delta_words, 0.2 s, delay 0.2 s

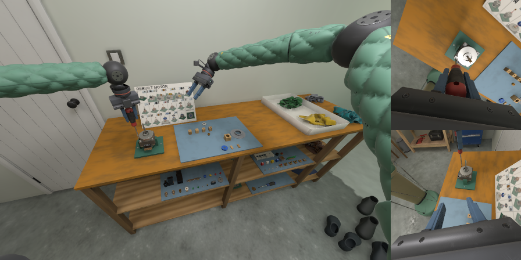R -15 299 671, -58 70 -42, -58 0 81, 50. L -312 357 534, 0 100 0, 81 0 58, 33. Camera 1460, 0 63 78, 100 0 0

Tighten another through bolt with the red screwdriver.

R right 0 tipaway 0 L down 7 ccw 19 close 14
